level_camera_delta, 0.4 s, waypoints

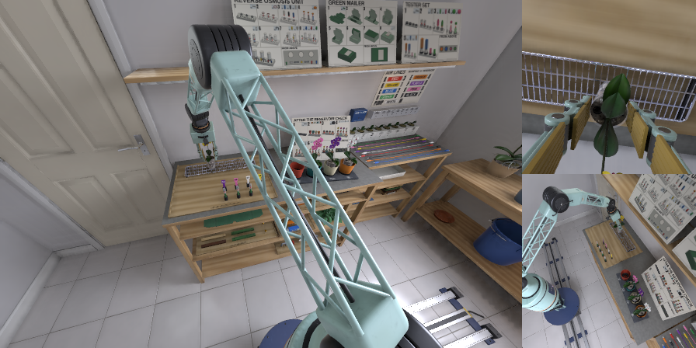R -326 631 910, -7 97 25, -97 0 -25, 56. Camera 744, 0 65 76, 100 0 0

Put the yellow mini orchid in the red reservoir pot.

R500477500500500500493
